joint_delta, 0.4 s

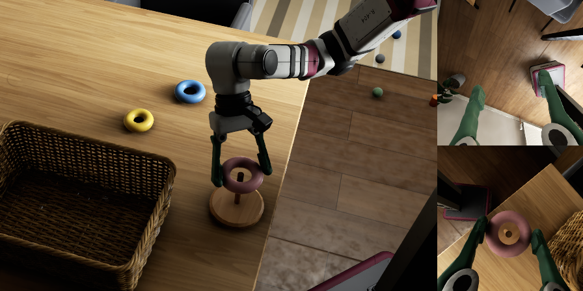R joints 1 26 119 58 -102 124, 362 -239 119, 9 50 -86, 98 -17 0, 82. L joints 46 40 46 -147 99 166, 532 383 182, 0 0 -100, 0 -100 0, 100. Torso joints 819. Camera 720 244 871, -35 -56 -75, -88 48 5

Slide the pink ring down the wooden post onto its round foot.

R491432374415561374487 L499500501500500500500
